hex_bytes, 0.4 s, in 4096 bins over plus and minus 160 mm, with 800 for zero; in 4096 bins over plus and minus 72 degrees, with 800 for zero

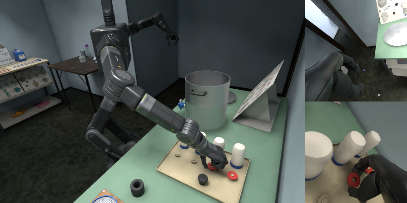R 197 615 534, 0 100 0, 100 0 -4, 34, tips 15 22 124, 24 71 125, 6 71 125, -10 40 61, -21 40 55. L 132 301 1477, 0 100 0, -100 0 -2, 26, tips 15 -26 124, 24 -67 125, 6 -67 125, -10 -41 66, -21 -39 60. Base. Camera 641, -4 48 88, 100 8 0

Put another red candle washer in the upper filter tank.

83A7FD51A800800800CCF80080080080080080080080080080280C7DA7F98057E37FE8047FF800800800BB4800800800800800800800800800800800800800800800800800800
